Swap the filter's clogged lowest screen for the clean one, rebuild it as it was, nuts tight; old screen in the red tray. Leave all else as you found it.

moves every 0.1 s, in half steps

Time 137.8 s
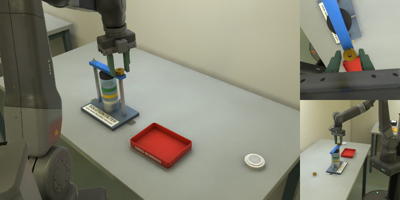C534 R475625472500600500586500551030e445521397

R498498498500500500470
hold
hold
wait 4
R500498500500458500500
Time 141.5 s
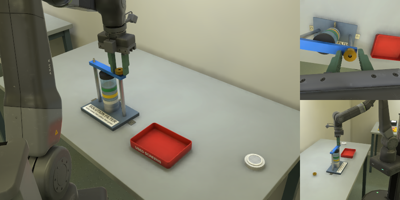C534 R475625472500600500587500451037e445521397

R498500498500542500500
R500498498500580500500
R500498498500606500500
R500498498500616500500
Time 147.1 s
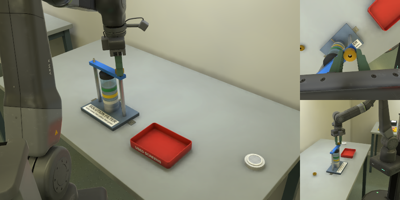C534 R475624472500600500524500403028e445521397

R500498498500380500500
R500498498500386500500
R500498498500400500510
R500498498500438500509
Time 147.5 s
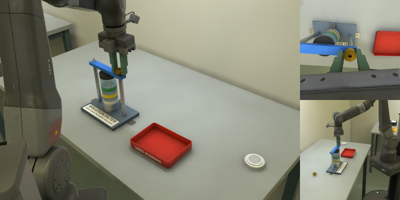C534 R475624472500600500585500447028e445521397

hold
hold
R498498498500508500500
R498498498500542500500
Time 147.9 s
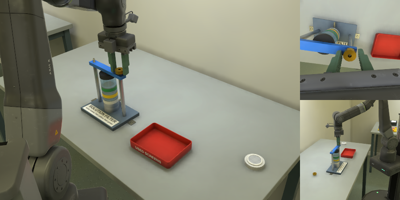C534 R475624472500600500584500446037e445521397

R498500498500582500500
R500500498500606500500
R500500498500616500500
R498498500500620500500
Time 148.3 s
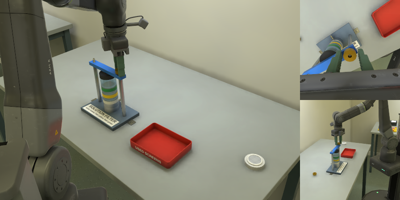C534 R475624472500600500521500402037e445521397

R498498498500620500500
R498498498500620500500
R500500498500622500500
R500500498500622500500
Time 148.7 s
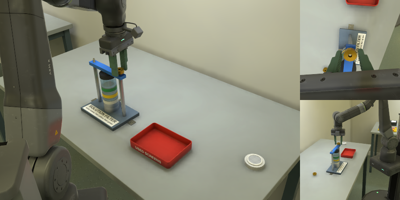C534 R475624472500600500436500423037e445521397

R498498498498620500500
R498498498500620500500
R500500500500620500500
R500500498500620500500
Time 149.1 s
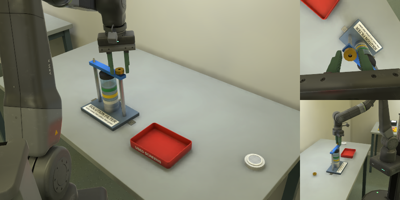C534 R475624472500600500400500501037e445521397

R498498498500620500500
R498498498500620500500
R500498498500622500500
R500500500500622500500
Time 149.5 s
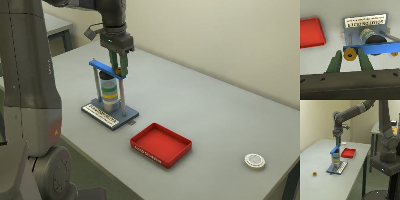C534 R475624472500600500438500579037e445521397

R498498498500620500500
R498498498500620500500
R500498498500620500500
R500500500500620500500
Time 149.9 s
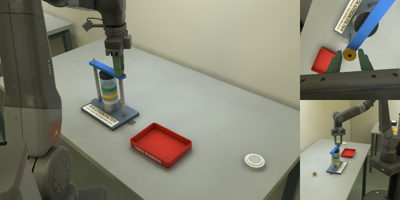C534 R475624472500600500522500597037e445521397

R498500498502620500500
R498500498502614500500
R500498498500600500500
R500498498500560500500
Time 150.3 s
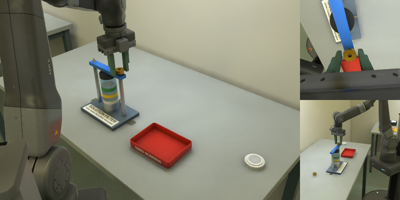C534 R475624472500600500584500554037e445521396

R500498498500522500500
hold
hold
R498500498500500500463
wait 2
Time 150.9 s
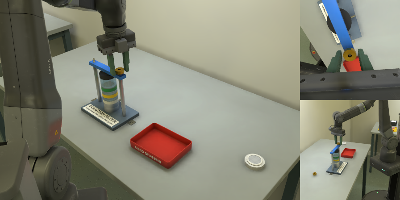C534 R475624472500600500586500550037e445521396

hold
hold
hold
R500498500500492500500
